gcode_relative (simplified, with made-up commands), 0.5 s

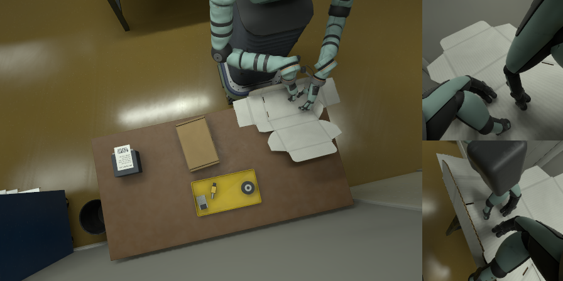R 385 -5 755, -23 -11 -97, 88 40 -26, 80, tips 12 -7 104, 18 86 105, 3 86 105. L 452 53 736, 3 -37 -93, -99 11 -7, 43, tips 14 -12 104, 18 -68 106, 3 -68 105. Base. Camera 706 -438 1975, -13 3 -99, 22 97 0

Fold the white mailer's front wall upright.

T1 G91 G1 X-4.7 Y0.4 Z-13.0 A0.0 B0.4 C-0.2 S75.7
T1 M100 (thumb) 0.5 -2.7 -1.4
T2 G91 G1 X0.3 Y0.2 Z-0.2 A0.0 B0.0 C0.0 S46.9
T2 M100 (thumb) -1.5 1.0 0.1
